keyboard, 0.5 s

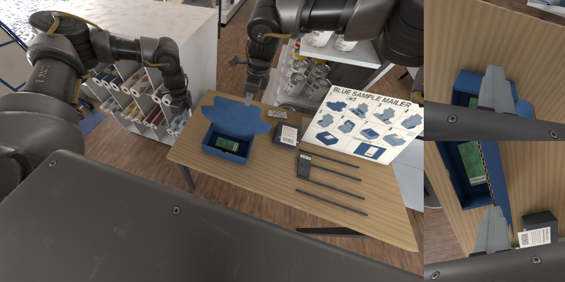R 140 384 420, 0 100 1, 36 -1 93, 0. L -127 519 463, 5 100 -2, 33 0 95, 0. Base. Camera 684, 0 85 53, 100 0 0

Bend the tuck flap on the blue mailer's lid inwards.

R> a19 f26 s49
